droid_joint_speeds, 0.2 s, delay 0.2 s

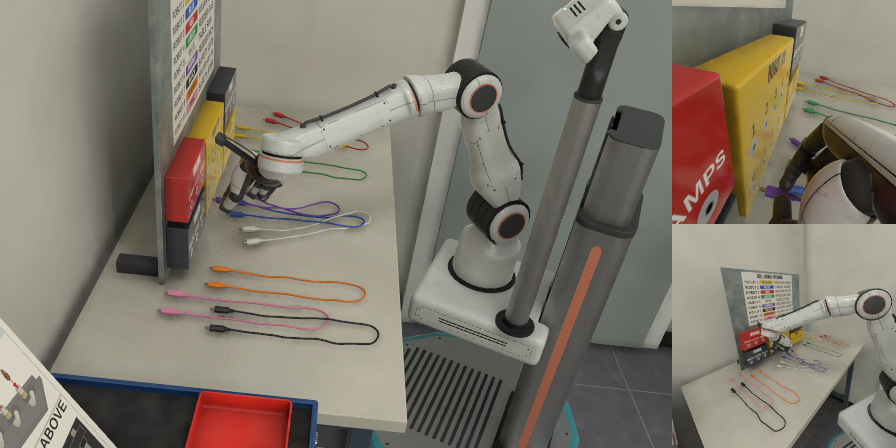R joints -46 19 92 -72 86 119, 613 320 66, 44 15 -89, 33 -94 0, 0, tips 25 52 154, 26 80 157, 9 65 88, -14 61 79, -31 60 72. Torso joints 310. Base. Camera -102 1474 918, 30 -78 -55, -90 -42 11

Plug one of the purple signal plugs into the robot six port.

[0.02, 0.05, -0.07, 0.00, 0.00, -0.03, 1.00, 0.000, 0.000, 0.000, 0.000, 0.000, 0.000, 0.000, 0.000, 0.000, 0.000, 0.000, 0.000, 0.000, 0.000, 0.000, 0.000, 0.000, 0.000, 0.00]
